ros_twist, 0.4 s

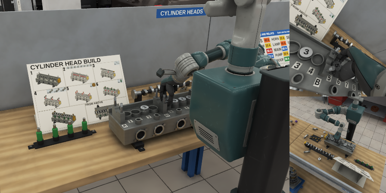R 443 -29 124, 1 1 -100, 100 -9 1, 27, tips 15 25 124, 23 68 125, 5 66 125, -10 43 56, -22 42 51. Base. Camera -462 587 640, 79 -44 -42, -48 -88 3

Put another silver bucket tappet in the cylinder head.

twist: {linear: {x: -0.001, y: -0.001, z: -0.011}, angular: {x: 0.00, y: 0.00, z: 0.00}}
gripper: {position: 0.012}
thumb: {thumb_x: -0.005, thumb_y: -0.002, thumb_z: 0.000}
index: {index_x: 0.000, index_y: 0.000, index_z: 0.000}
middle: {middle_x: 0.000, middle_y: 0.000, middle_z: 0.000}
ring: {ring_x: 0.000, ring_y: 0.000, ring_z: 0.000}
little: {little_x: 0.000, little_y: 0.000, little_z: 0.000}
cmd_vel: {linear: {x: 0.000, y: 0.000}, angular: {z: 0.000}}
